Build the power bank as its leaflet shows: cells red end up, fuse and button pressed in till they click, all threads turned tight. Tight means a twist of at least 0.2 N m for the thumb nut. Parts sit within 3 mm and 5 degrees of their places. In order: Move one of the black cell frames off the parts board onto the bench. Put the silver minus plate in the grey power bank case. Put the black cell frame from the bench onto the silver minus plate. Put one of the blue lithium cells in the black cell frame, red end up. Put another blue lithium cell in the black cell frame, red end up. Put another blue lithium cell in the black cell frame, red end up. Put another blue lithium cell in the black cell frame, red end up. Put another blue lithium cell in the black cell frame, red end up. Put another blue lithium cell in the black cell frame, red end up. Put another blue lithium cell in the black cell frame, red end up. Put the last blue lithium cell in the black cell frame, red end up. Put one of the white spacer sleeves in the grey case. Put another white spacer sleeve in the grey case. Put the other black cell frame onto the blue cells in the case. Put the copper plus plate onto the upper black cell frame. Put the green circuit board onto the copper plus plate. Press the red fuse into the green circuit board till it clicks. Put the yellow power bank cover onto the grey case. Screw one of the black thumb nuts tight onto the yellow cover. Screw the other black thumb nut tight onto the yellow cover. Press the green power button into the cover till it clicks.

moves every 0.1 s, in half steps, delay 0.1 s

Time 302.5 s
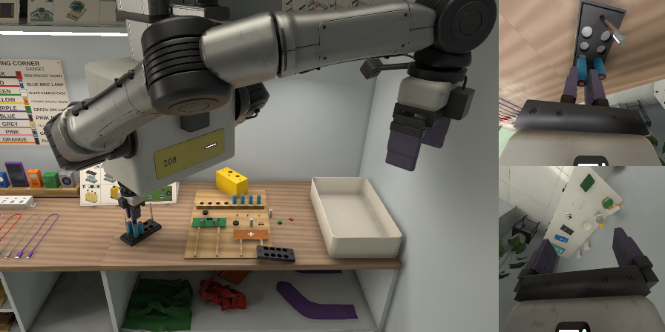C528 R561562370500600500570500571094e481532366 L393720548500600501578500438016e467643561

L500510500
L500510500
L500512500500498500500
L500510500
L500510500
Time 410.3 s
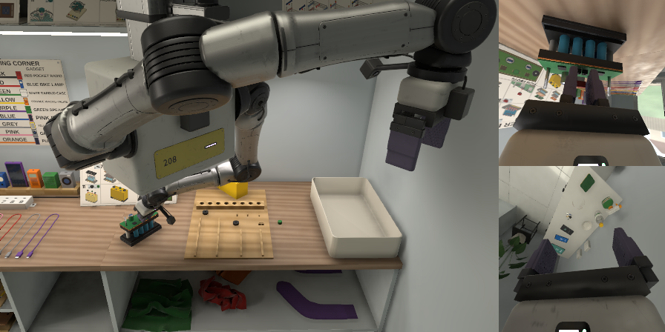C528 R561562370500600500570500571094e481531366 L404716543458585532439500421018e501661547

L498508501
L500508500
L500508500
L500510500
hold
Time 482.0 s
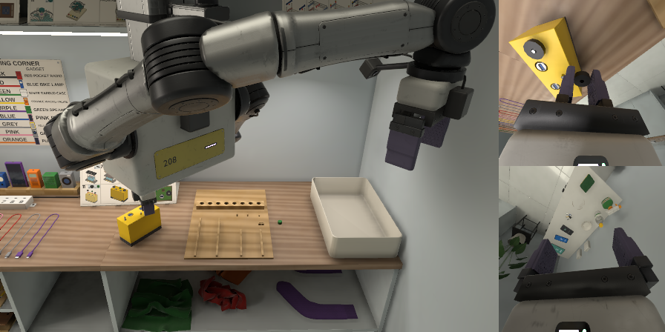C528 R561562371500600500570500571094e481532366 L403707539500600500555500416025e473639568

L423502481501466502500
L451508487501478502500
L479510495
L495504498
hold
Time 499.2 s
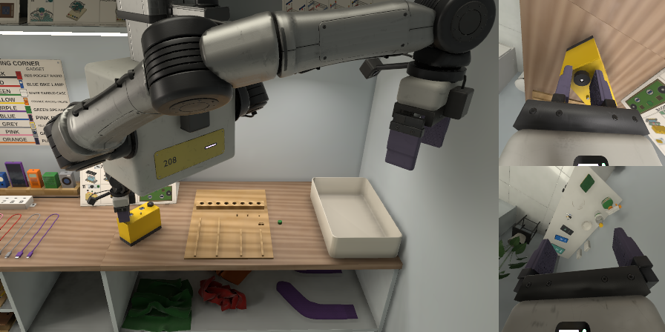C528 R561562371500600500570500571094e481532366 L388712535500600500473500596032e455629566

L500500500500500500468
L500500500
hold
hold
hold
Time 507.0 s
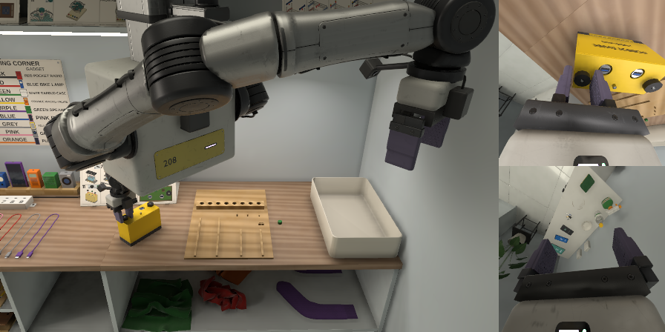C528 R561562371500600500570500571094e481532366 L388713535500600500549500587032e457633564

L499500498500390500500e488482506
L498498501500412500500
L500500500500440500500
L500500500500470500500
L500500500500490500500
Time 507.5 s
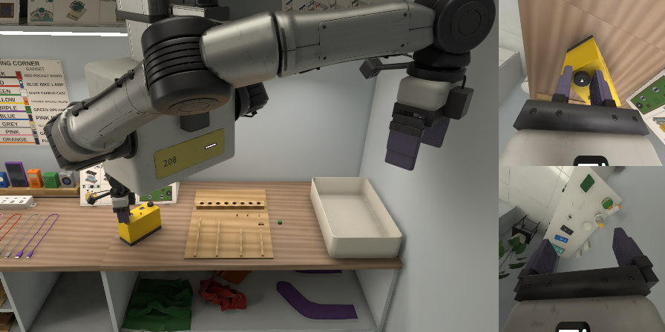C528 R561562371500600500570500571094e481532366 L388713535500600500474500597032e454630566

hold
L500500500500500500468
hold
hold
hold
hold
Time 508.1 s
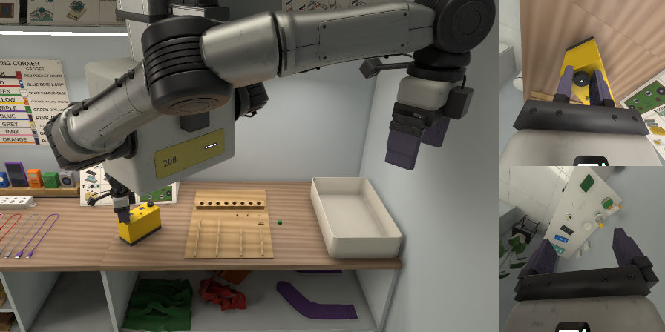C528 R561562371500600500570500571094e481532366 L388713535500600500472500596025e454629566

hold
hold
hold
L500500500500546500500
L500502500500592500500
L502502499500610500500e520530490
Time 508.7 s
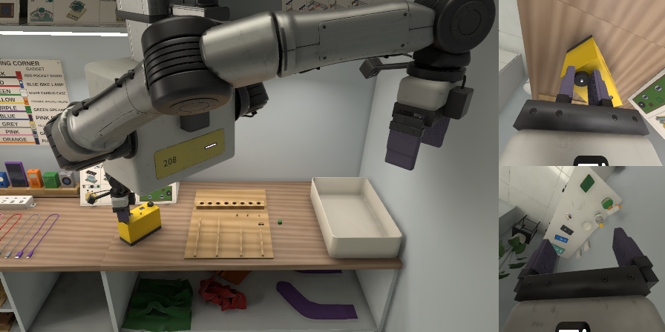C528 R561562371500600500570500571094e481532366 L388713535500600500504500600025e455631565

L502502499500612500500
L502504499500614500500
L502504499500614500500e518532482
L501504497500612500500
L501506497500612500500
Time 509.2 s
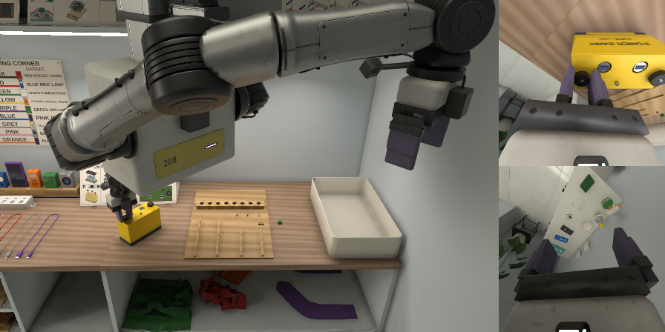C528 R561562371500600500570500571094e481531366 L388713535500600500587500549025e460639562

L501506497500612500500e516532478
L501506497500612500500
L499508498500612500500
L499508498500614500500e517534471
L499508498500614500500e518536469
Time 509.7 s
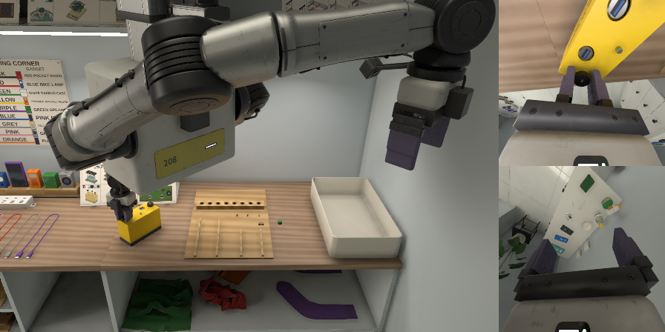C528 R561562371500600500570500571094e481532366 L388713535500600500587500451025e464646556

L499508498500614500500e517534467
L499508498501612502500e514530466
L499508498501608502500e514528466
L499508498500582500500e510522472
L499508498500556500500
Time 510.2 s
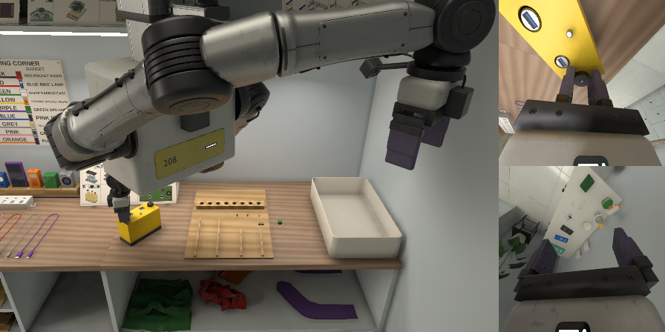C528 R561562371500600500570500571094e481532366 L388713535500600500512500401025e468653549

L499508498500540500500
L499508498500536500500
L500508500500536500500
L500508500501542502500
L499508498501568502500
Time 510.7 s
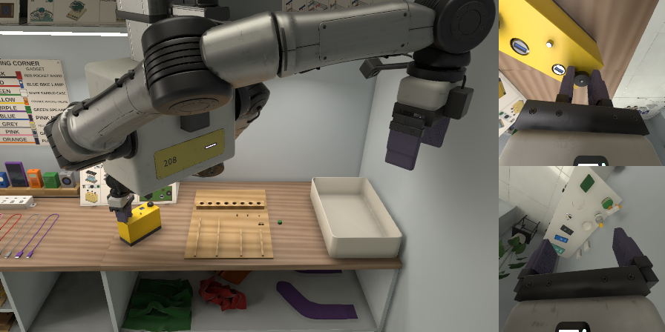C528 R561562371500600500570500571094e481532366 L388713535500600500475500403025e469656545

L499508498500596500500e507524456
L500508500500610500500e505520461
L500508500500612500500e503512476
L500508500500612500500e501504493
L500508500500608500500e500502500
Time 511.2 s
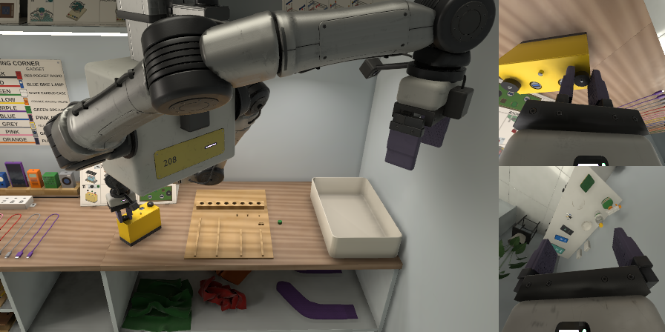C528 R561562371500600500570500571094e481532366 L388713535500600500407500463025e469660539

L500508500500584500500e501502497
L500508500500556500500e501500497
L500508500500540500500e499498503
L500508500500536500500e501500502
L500508500500536500500e501500502
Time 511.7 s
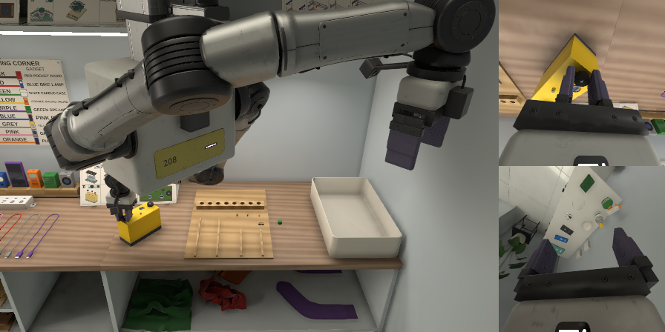C528 R561562371500600500570500571094e481532366 L388713535500600500401500517025e469660539

L500508500500542500500e501498502
L500508500500568500500e502500499
L500508500500594500500e503506487
L500508500500608500500e504514469
L502508499500606500500
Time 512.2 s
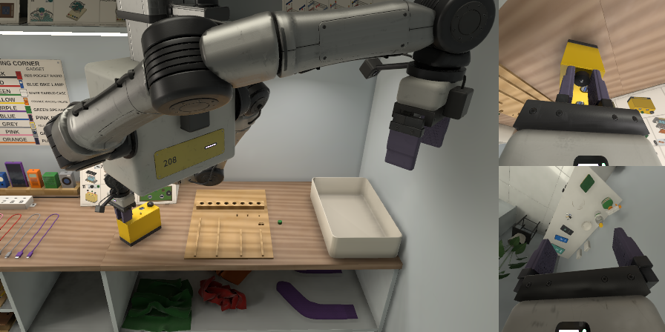C528 R561562371500600500570500571094e481532366 L388713535500600500434500575025e469661537

L502508499500574500500
L502508499500536500500
L502508499500516500500
L502508499500512500500
L502508499500512500500
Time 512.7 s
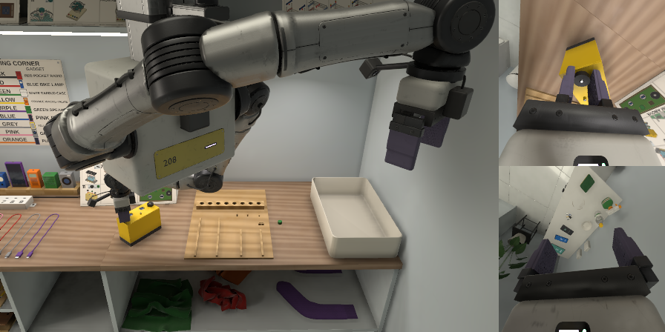C528 R561562371500600500570500571094e481532366 L388713535500600500467500595025e470663532

L502508499500512500500
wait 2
L502504499
L502502499500500500510
L502502499500500500507
hold
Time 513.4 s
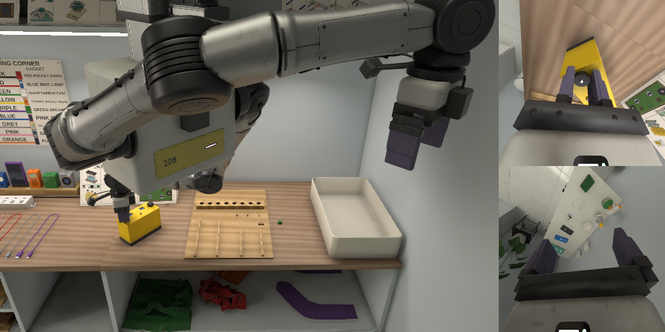C528 R561562371500600500570500571094e481532366 L388713535500600500473500596025e470663531

hold
hold
hold
L498500501500492500500
L500500500500458500500
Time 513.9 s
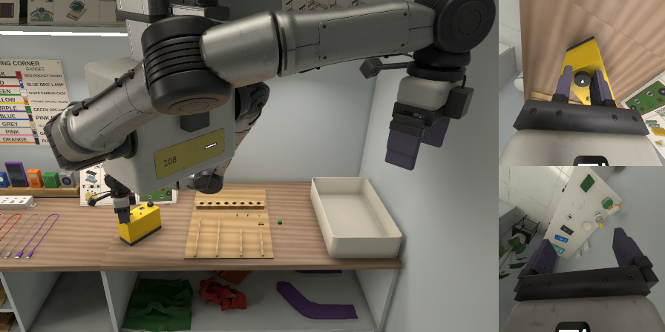C528 R561562371500600500570500571094e481532366 L388713535500600500471500596032e470663531

L500500500500420500500
L499498503500400500500
L499498503500396500500
L500500500500398500500
L500500500500398500500
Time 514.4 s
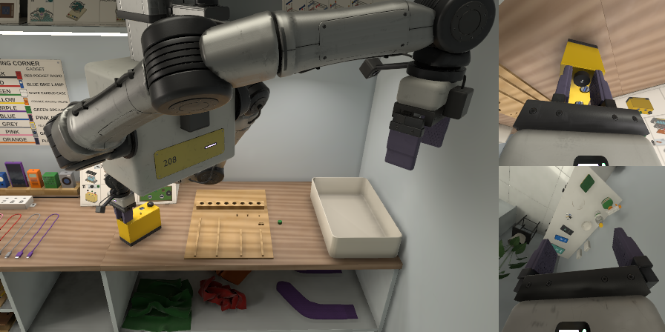C528 R561562371500600500570500571094e481532366 L388713535500600500410500543032e469658542

L500500500500398500500
L500500500500396500500
L500500500497398499500
L500498500497398499500
L500498500500396500500
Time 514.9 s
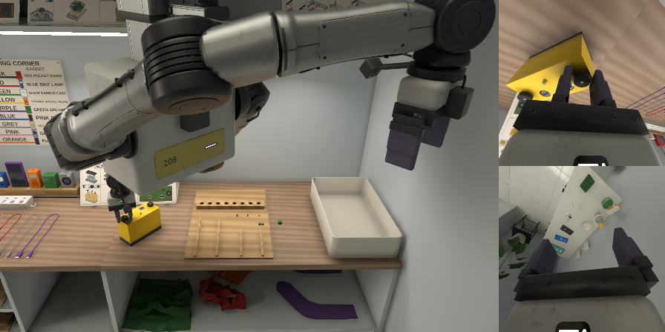C528 R561562371500600500570500571094e481532366 L388713535500600500412500452032e467651552

L500500500500396500500e489478523
L500500500500398500500
L499500498500398500500
L500498500500396500500
L498500501499400498500
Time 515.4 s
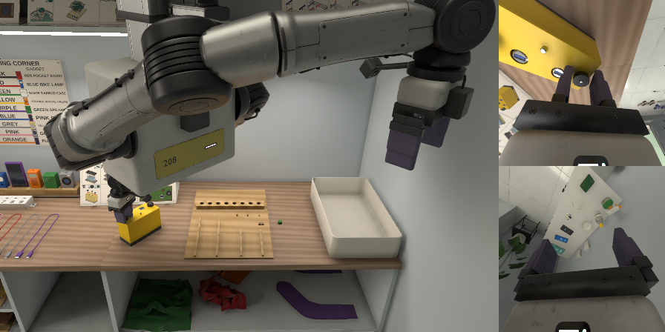C528 R561562371500600500570500571094e481532366 L388713535500600500487500401032e463644558

L501500502500424500500
L500500500500450500500
L502500499500476500500
hold
hold
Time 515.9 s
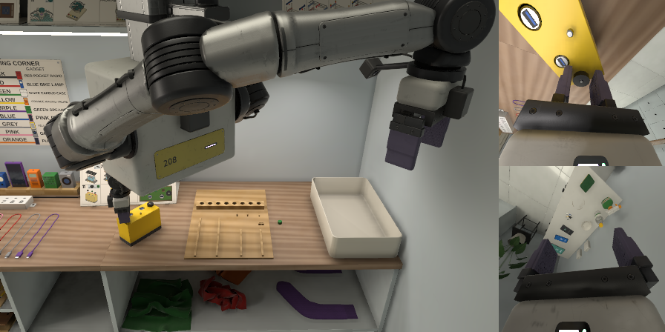C528 R561562371500600500570500571094e481532366 L388713535500600500527500404032e461641561

L500500500500500500468
hold
hold
hold
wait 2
L500500500
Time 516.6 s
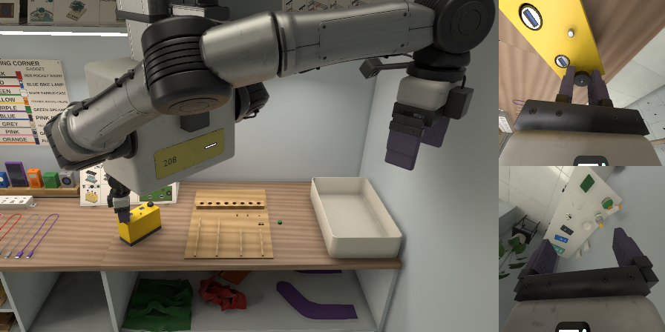C528 R561562371500600500570500571094e481532366 L388713535500600500527500404025e461641561

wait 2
L500500500500546500500
L500502500500592500500e516528478
L500502500500612500500
L500502500500614500500
L500504500500614500500
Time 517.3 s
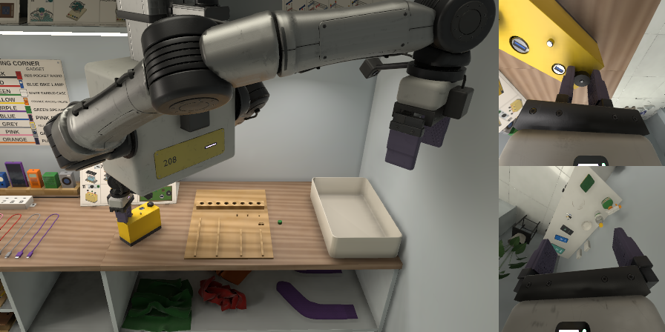C528 R561562371500600500570500571094e481531366 L388713535500600500466500406025e464646556

L500504500500614500500
L500504500500614500500e516534465
L500506500500614500500
L500506500500614500500
L500506500500614500500
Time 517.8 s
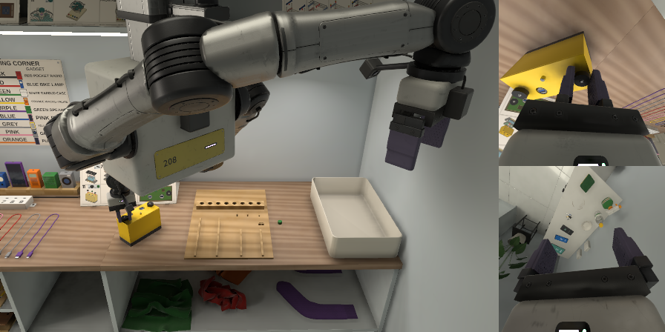C528 R561562371500600500570500571094e481532366 L388713535500600500402500481025e468654548

L500508500500614500500
L500508500501610502500
L502508499501584502500
L502508499500552500500
L502508499500526500500
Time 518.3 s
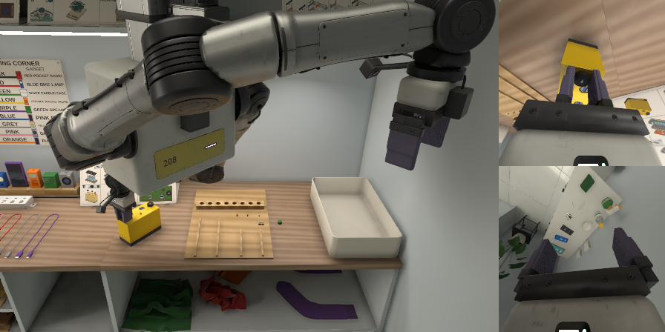C528 R561562371500600500570500571094e481532366 L388713535500600500423500564025e469659539

hold
hold
L502504499
L502502499500500500510
L502502499500500500507
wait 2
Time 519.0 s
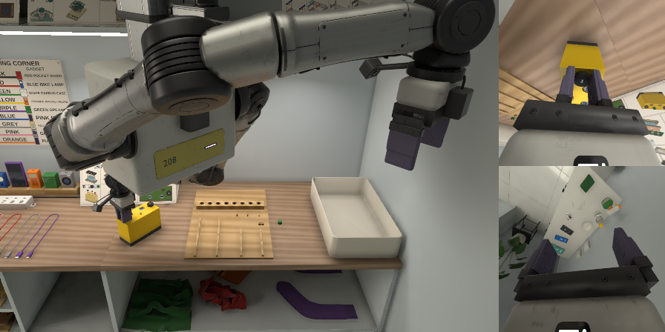C528 R561562371500600500570500571094e481532366 L388713535500600500429500570025e470660539

hold
L498500501
L498500501500492500500
L498498501500464500500
L500498500500432500500
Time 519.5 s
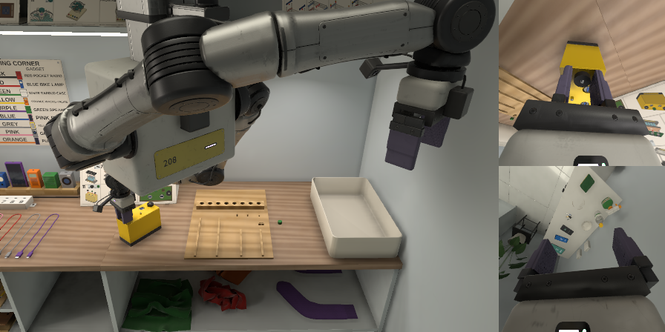C528 R561562371500600500570500571094e481532366 L388714535500600500425500567032e469659540

L500498500500414500500
L500500500500414500500e496484527
L500500500500432500500
L500500500500452500500
L500500500500476500500
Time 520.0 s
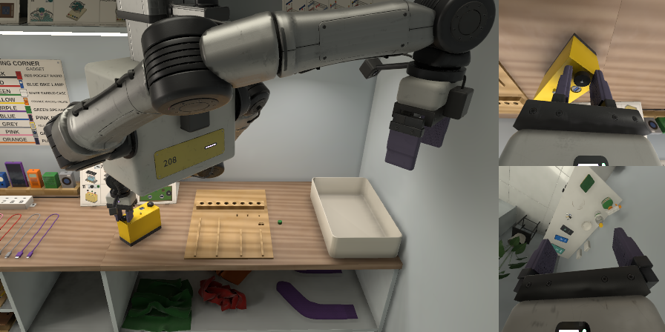C528 R561562371500600500570500571094e481532366 L388713535500600500400500505032e468655546

hold
hold
L500498500498500501468
hold
hold
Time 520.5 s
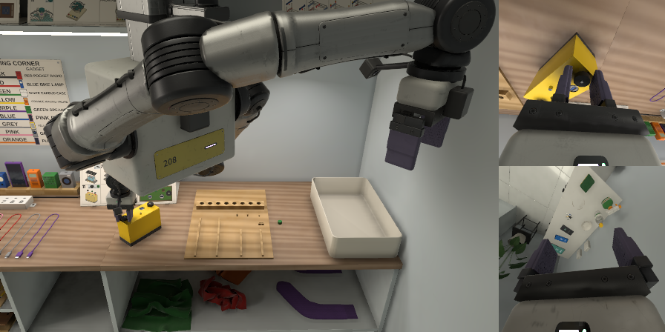C528 R561562371500600500570500571094e481532366 L388713535499600500400499498032e469655547

hold
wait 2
L500502500
L500504500
L500508500502506499500
L500508500500538500500
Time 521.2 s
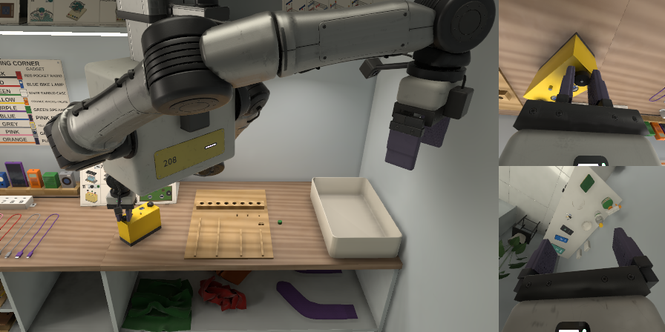C528 R561562371500600500570500571094e481532366 L388713535499600500400499499025e468655547

L500508500500574500500
L500508500500592500500
L502508499500594500500
L502508499500576500500
L502508499500552500500
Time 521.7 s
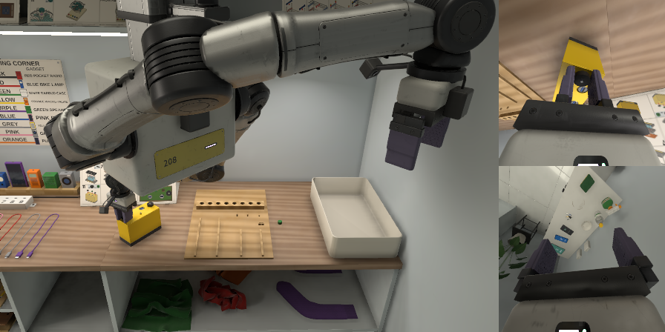C528 R561562371500600500570500571094e481532366 L388713535500600500420500560025e470659539

L502506499500526500500
hold
L502506499499504498500
hold
hold
